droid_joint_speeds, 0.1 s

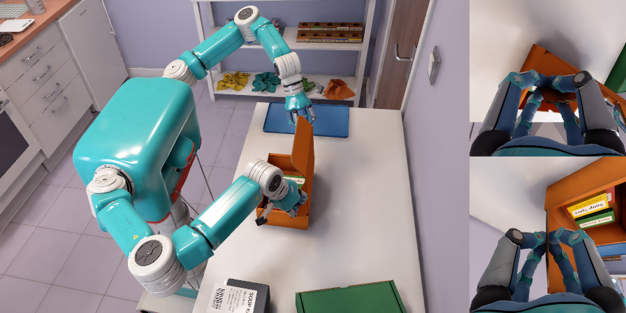R joints 93 63 -70 103 98 -66 -43, 519 -149 169, 29 37 -88, -29 91 28, 2, tips 0 -8 120, 7 0 120, 0 8 120, -8 0 121. L joints 105 66 -87 107 -76 57 52, 509 156 169, 31 -35 -88, 93 -10 37, 3, tips 0 8 119, 9 0 119, 0 -8 119, -8 0 119. Torso joints 386. Base. Camera 592 -751 973, -25 66 -71, 96 24 -11

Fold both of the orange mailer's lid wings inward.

[0.16, 0.03, -0.15, 0.48, -0.62, 0.06, 1.61, 1.00, 0.000, 0.000, 0.000, 0.000, 0.000, 0.000, 0.000, 0.000, 0.000, 0.000, 0.000, 0.000, 0.31, 0.03, -0.33, 0.44, -0.53, -0.25, 1.59, 1.00, 0.000, 0.000, 0.000, 0.000, 0.000, 0.000, 0.000, 0.000, 0.000, 0.000, 0.000, 0.000, -0.006, 0.000, 0.000, 0.00]
